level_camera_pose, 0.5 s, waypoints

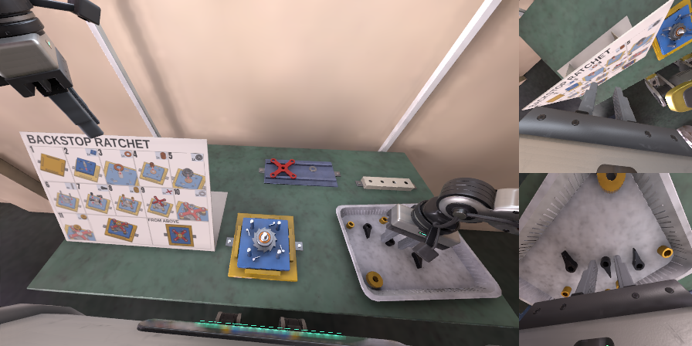R 357 468 157, 0 100 0, -90 0 45, 31. L -282 168 248, 0 100 0, 63 0 -78, 30. Base. Head 4 50. Camera 499, 0 77 64, 100 0 0
R589617289500600500410500545031 L429542312500600500563500422030 B500500500 E500500

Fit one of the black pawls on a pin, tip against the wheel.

R589620289500600500410500544031 E499500
